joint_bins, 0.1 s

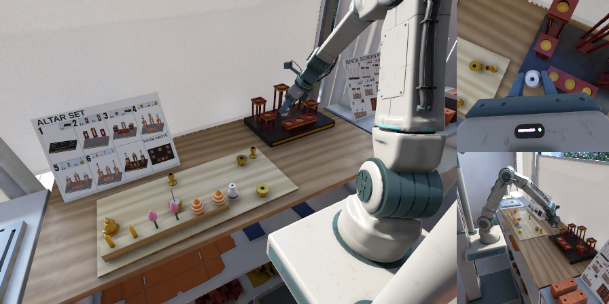R joints 31 23 12 111 34 32 -78, 578 -117 169, 41 24 -88, 50 -87 0, 35. Torso joints 435. Base. Camera -99 413 587, 74 -30 -60, -41 -91 -6

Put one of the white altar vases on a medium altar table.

123 132 120 116 122 130 144 73 128 128 128 128
